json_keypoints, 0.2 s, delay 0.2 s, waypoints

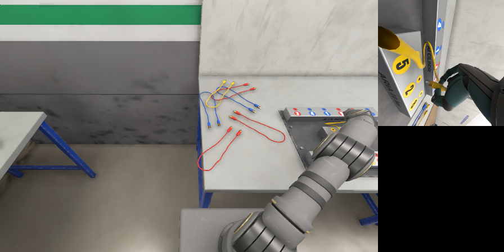R 505 -561 94, -1 -79 -61, 100 -1 0, 3, tips 16 27 90, 17 47 92, 5 38 53. Base. Head 0 50. Camera 17 157 651, 64 0 -77, 0 -100 0
{"arm": {"points": [506.4, -466.1, 167.6, 493.8, -560.9, 94.1, 516.8, -561.2, 94.1], "thumb": [15.5, 26.7, 90.3], "index": [16.9, 46.8, 91.6], "middle": [5.4, 37.9, 52.9]}, "base": [0.0, 0.0, 0.000], "head": [0.001, 0.873]}

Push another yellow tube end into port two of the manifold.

{"arm": {"points": [506.3, -466.5, 157.5, 495.6, -561.2, 84.0, 515.6, -561.4, 84.0], "thumb": [16.7, 31.4, 88.4], "index": [16.6, 42.8, 89.6], "middle": [5.4, 37.9, 52.8]}, "base": [-0.1, 0.0, 0.000]}
